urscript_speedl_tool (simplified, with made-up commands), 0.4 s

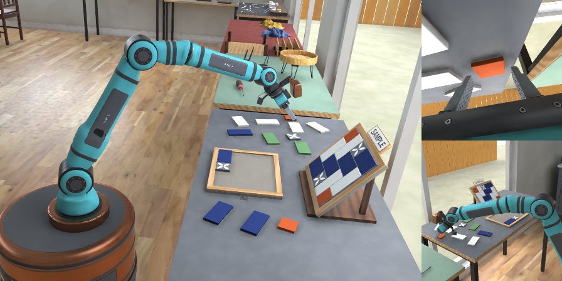R 407 685 1731, 63 78 4, -6 0 100, 67. Camera 710, 2 44 90, 100 -6 0

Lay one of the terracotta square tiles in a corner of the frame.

speedl(in_tool([0.002, -0.001, 0.003, 0.00, 0.00, 0.00]), a=5)
rq_move(99)
